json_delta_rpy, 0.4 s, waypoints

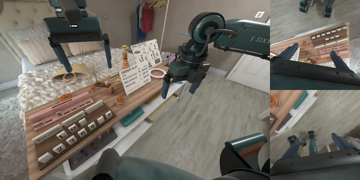R 339 -244 902, 0 0 -100, 0 -100 0, 110. L 414 55 1011, 0 0 -100, 0 100 0, 110. Base. Head -13 41. Camera 113 -20 1148, 74 -17 -65, -23 -97 0

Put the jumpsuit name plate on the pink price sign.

{"right": {"position": {"x": -1.1, "y": 0.8, "z": 0.9}, "rotation": {"roll": -0.1, "pitch": -0.1, "yaw": 0.0}}, "left": {"position": {"x": -1.3, "y": 1.0, "z": 0.7}, "rotation": {"roll": -0.1, "pitch": -0.2, "yaw": 0.0}}, "base": {"forward": -1.0, "left": 0.3, "turn_left": 0.0}}
